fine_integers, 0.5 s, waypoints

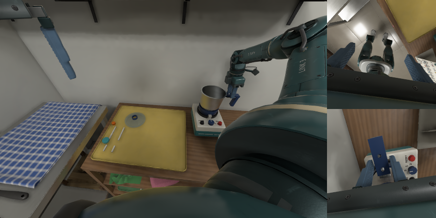R 344 -699 1024, -11 -9 -99, -81 59 4, 35. L 351 33 1336, 0 0 -100, 0 -100 0, 110. Base. Head -35 42. Camera 98 -48 1424, 61 -43 -67, -57 -82 0
34436,-69887,102384,13660,-26716,382,3539,35099,3304,133624,31408,27,-8,11000,0,0,0,-6095,7328

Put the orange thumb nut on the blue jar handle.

33152,-66839,107418,14274,-27543,490,3539,35088,3307,133628,31408,27,-6,11000,25,35,4,-6086,7325
